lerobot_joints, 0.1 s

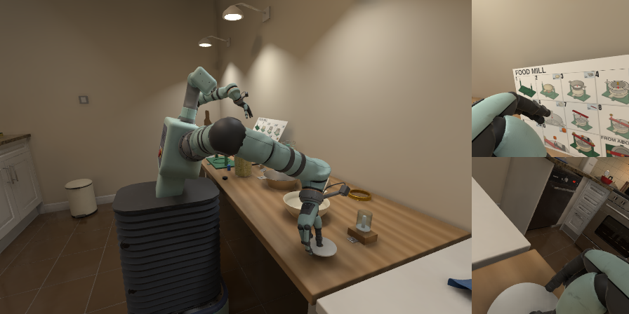R joints 114 117 -125 106 -145 118 -46, 307 -630 834, 12 -28 -95, -93 -37 -1, 16, tips 13 19 105, 12 59 105, 6 37 55. L joints 143 94 -100 114 -130 103 -110, 539 311 1102, 26 -22 -94, -66 -75 -1, 81, tips 13 10 103, 18 -89 104, 3 -90 105. Torso joints 139. Base. Camera -49 -1026 1210, 33 91 -25, 94 -35 -2
{"right_j1.pos": 114.0, "right_j2.pos": 117.5, "right_j3.pos": -124.8, "right_j4.pos": 106.2, "right_j5.pos": -144.8, "right_j6.pos": 118.1, "right_j7.pos": -45.7, "right_grip.pos": 20, "right_thumb_x.pos": 12.9, "right_thumb_y.pos": 19.1, "right_thumb_z.pos": 104.7, "right_index_x.pos": 12.2, "right_index_y.pos": 58.6, "right_index_z.pos": 105.0, "right_middle_x.pos": 5.5, "right_middle_y.pos": 36.8, "right_middle_z.pos": 54.6, "left_j1.pos": 143.5, "left_j2.pos": 93.6, "left_j3.pos": -100.0, "left_j4.pos": 114.4, "left_j5.pos": -130.1, "left_j6.pos": 103.4, "left_j7.pos": -109.7, "left_grip.pos": 100, "left_thumb_x.pos": 12.7, "left_thumb_y.pos": 10.3, "left_thumb_z.pos": 103.3, "left_index_x.pos": 17.8, "left_index_y.pos": -89.1, "left_index_z.pos": 104.2, "left_middle_x.pos": 3.4, "left_middle_y.pos": -89.6, "left_middle_z.pos": 105.2, "t1.pos": 139.0, "forward.pos": 0.0, "left.pos": 0.0, "turn_left.pos": 0.0}

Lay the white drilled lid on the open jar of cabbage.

{"right_j1.pos": 113.7, "right_j2.pos": 118.3, "right_j3.pos": -118.6, "right_j4.pos": 112.6, "right_j5.pos": -150.3, "right_j6.pos": 125.3, "right_j7.pos": -51.5, "right_grip.pos": 2, "right_thumb_x.pos": 13.9, "right_thumb_y.pos": 29.1, "right_thumb_z.pos": 102.7, "right_index_x.pos": 13.4, "right_index_y.pos": 49.9, "right_index_z.pos": 103.2, "right_middle_x.pos": 5.5, "right_middle_y.pos": 37.8, "right_middle_z.pos": 53.0, "left_j1.pos": 143.4, "left_j2.pos": 93.6, "left_j3.pos": -100.0, "left_j4.pos": 114.4, "left_j5.pos": -130.1, "left_j6.pos": 103.3, "left_j7.pos": -109.6, "left_grip.pos": 100, "left_thumb_x.pos": 12.7, "left_thumb_y.pos": 10.2, "left_thumb_z.pos": 103.3, "left_index_x.pos": 17.8, "left_index_y.pos": -89.0, "left_index_z.pos": 104.3, "left_middle_x.pos": 3.4, "left_middle_y.pos": -89.4, "left_middle_z.pos": 105.3, "t1.pos": 139.1, "forward.pos": 0.2, "left.pos": 0.0, "turn_left.pos": 0.0}
